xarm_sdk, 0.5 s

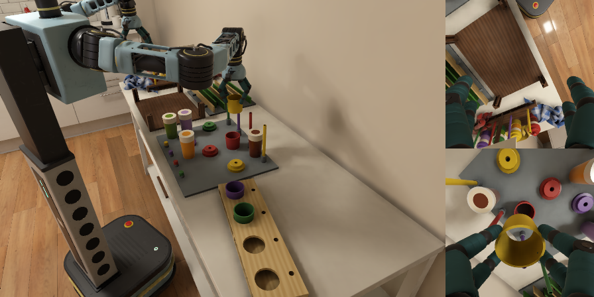R 476 -363 230, 1 0 -100, -47 88 0, 42, tips 19 -28 130, 19 30 131, -19 30 131, -19 -30 131. L 443 199 347, 4 3 -100, -62 78 0, 112, tips 19 66 131, 19 -66 131, -19 -66 131, -19 66 131. Base. Camera -314 -1065 707, 59 59 -55, 68 -73 -5
right.set_servo_cartesian([475.9, -362.8, 230.4, -179.8, 0.6, -151.8])
right.set_gripper_position(317)
right.move_thumb(19.0, -28.3, 130.0)
right.move_index(18.6, 29.5, 130.7)
right.move_middle(-18.6, 30.3, 130.7)
right.move_ring(-18.6, -29.5, 130.7)
left.set_servo_cartesian([443.4, 198.8, 346.8, 180.0, 2.7, -141.5])
left.set_gripper_position(850)
left.move_thumb(18.5, 66.1, 131.0)
left.move_index(18.6, -66.1, 131.0)
left.move_middle(-18.6, -66.1, 131.0)
left.move_ring(-18.6, 66.2, 131.0)
base.move(0.0, 0.0, 0.0)

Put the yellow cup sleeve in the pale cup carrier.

right.set_servo_cartesian([378.6, -464.8, 208.9, -180.0, -0.1, -165.3])
right.set_gripper_position(204)
right.move_thumb(18.6, -14.6, 126.4)
right.move_index(18.6, 7.1, 124.0)
right.move_middle(-18.6, 6.9, 123.9)
right.move_ring(-18.6, -6.8, 123.9)
left.set_servo_cartesian([443.3, 198.5, 346.9, 180.0, 2.7, -141.6])
